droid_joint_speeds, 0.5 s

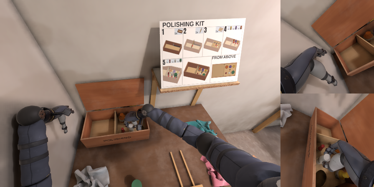R joints 36 18 -55 74 56 -51 -27, 542 -17 109, -1 2 -100, 47 88 1, 22, tips 15 27 124, 24 64 125, 6 65 125, -10 43 56, -22 42 51. L joints 15 13 8 113 15 -93 -2, 529 306 278, 0 0 -100, -100 0 0, 96, tips 15 12 123, 21 -106 124, 4 -106 125, -13 -107 122, -28 -104 102. Torso joints 893. Base. Head -10 44. Camera 131 -13 809, 71 -12 -70, -17 -99 0

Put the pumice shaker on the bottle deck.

[-0.02, -0.03, -0.01, -0.10, 0.02, 0.06, -0.07, 0.92, 0.000, 0.000, 0.000, 0.000, 0.000, 0.000, 0.000, 0.000, 0.000, 0.000, 0.000, 0.000, 0.000, 0.000, 0.000, 0.00, 0.00, 0.00, 0.00, 0.00, 0.00, 0.00, 0.00, 0.000, 0.000, 0.000, 0.000, 0.000, 0.000, 0.000, 0.000, 0.000, 0.000, 0.000, 0.000, 0.000, 0.000, 0.000, 0.000, 0.000, 0.000, 0.000, 0.00, 0.00]
